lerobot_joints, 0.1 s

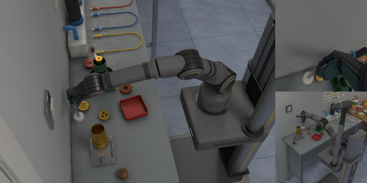R joints -29 38 -31 68 -13 55 71, 632 22 141, 11 8 -99, 57 -82 0, 1, tips 13 32 104, 17 45 104, 3 47 104. Torso joints 465. Base. Camera 495 753 1118, -9 -61 -79, -99 16 -1
{"j1.pos": -29.3, "j2.pos": 38.2, "j3.pos": -31.1, "j4.pos": 67.7, "j5.pos": -13.0, "j6.pos": 54.9, "j7.pos": 71.2, "grip.pos": 2, "thumb_x.pos": 12.8, "thumb_y.pos": 32.1, "thumb_z.pos": 103.5, "index_x.pos": 17.4, "index_y.pos": 44.9, "index_z.pos": 104.4, "middle_x.pos": 2.8, "middle_y.pos": 47.4, "middle_z.pos": 104.2, "t1.pos": 465.0, "forward.pos": 0.0, "left.pos": 0.0, "turn_left.pos": 0.0}

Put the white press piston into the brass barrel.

{"j1.pos": -28.0, "j2.pos": 33.3, "j3.pos": -28.8, "j4.pos": 61.9, "j5.pos": -12.2, "j6.pos": 61.0, "j7.pos": 61.9, "grip.pos": 0, "thumb_x.pos": 13.8, "thumb_y.pos": 40.0, "thumb_z.pos": 100.5, "index_x.pos": 16.8, "index_y.pos": 41.0, "index_z.pos": 102.7, "middle_x.pos": 3.2, "middle_y.pos": 44.8, "middle_z.pos": 102.8, "t1.pos": 465.0, "forward.pos": 0.1, "left.pos": 0.0, "turn_left.pos": 0.0}
